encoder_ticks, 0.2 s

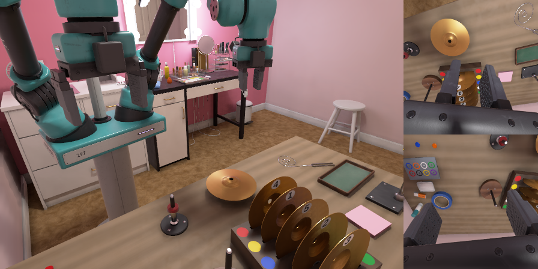R joints -13 34 78 -20 73 20, 682 -222 358, 0 0 -100, 0 100 0, 94. L joints -15 33 89 -22 65 -8, 655 190 310, 0 0 -100, 56 83 0, 30. Camera 1029 -353 471, -65 62 -44, 69 72 -2
1895,2438,2937,1816,2884,2279,94,1875,2426,3061,1803,2784,1952,30

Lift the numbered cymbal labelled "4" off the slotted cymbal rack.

1895,2438,2937,1816,2884,2279,94,1869,2467,3023,1799,2776,1857,30
